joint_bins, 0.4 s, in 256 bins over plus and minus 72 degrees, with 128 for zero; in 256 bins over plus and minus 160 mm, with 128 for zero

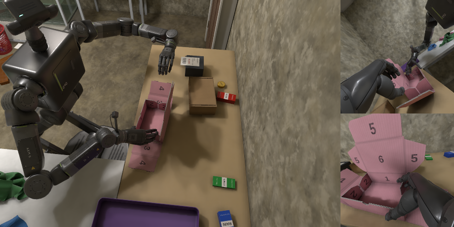R joints 33 46 -51 120 31 -42 80, 452 -58 64, 8 72 -69, 100 -3 8, 96, tips 15 -10 124, 22 100 126, 12 109 123, -14 98 121, -28 96 107. L joints 48 59 -42 81 148 -76 -84, 458 245 175, 3 -70 -72, -3 72 -70, 35, tips 15 -21 125, 21 -71 126, 4 -71 125, -13 -72 122, -27 -67 109. Torso joints 269. Base. Camera 715 -625 1053, -14 57 -81, 97 25 1

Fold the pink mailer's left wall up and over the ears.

128 128 128 128 128 128 128 226 128 128 128 128 128 128 128 128 128 128 128 128 128 128 128 120 125 137 120 127 119 124 44 128 123 128 128 131 128 128 131 128 128 131 128 128 129 128 129 128 128 128
